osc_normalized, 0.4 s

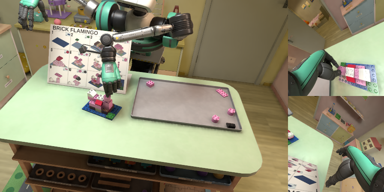R 498 -359 1106, 0 0 -100, 100 0 0, 96, tips 15 -12 123, 21 106 124, 4 106 125, -13 107 122, -28 104 102. L 624 32 908, -1 0 -100, -87 -49 1, 2, tips 16 -34 125, 16 -57 125, 6 -44 74, -10 -40 66, -21 -39 59. Base. Camera 1286 357 1499, -75 -18 -63, -29 95 7

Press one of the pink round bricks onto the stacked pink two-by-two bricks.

[-0.002, 0.000, 0.001, 0.000, 0.000, 0.000, -1.00, 0.000, 0.000, 0.000, 0.000, 0.000, 0.000, 0.000, 0.000, 0.000, 0.000, 0.000, 0.000, 0.000, 0.000, 0.000, -0.003, -0.002, 0.011, 0.000, 0.000, 0.000, 0.84, -0.004, 0.027, 0.000, -0.002, -0.039, -0.003, 0.000, 0.000, 0.000, 0.000, 0.000, 0.000, 0.000, 0.000, 0.000, -0.003, 0.000, 0.000]
